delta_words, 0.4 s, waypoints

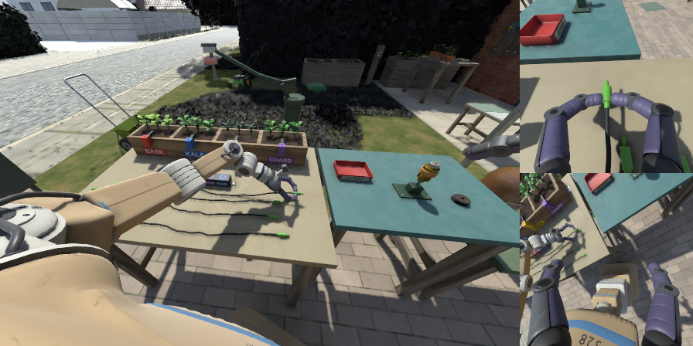R 318 142 127, -4 90 44, 76 31 -57, 126, tips 0 -74 146, 0 74 147. L 147 519 450, 83 55 -10, -12 0 -99, 8, tips 0 14 130, 0 -11 130. Base. Head 29 42. Camera 1360, 0 67 74, 100 0 0

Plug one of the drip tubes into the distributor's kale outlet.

R right 0 tipaway 0 L left 9 up 26 away 2 tipaway 3 cw 2 tipleft 1 close 8t500489493i500517489 B500500500
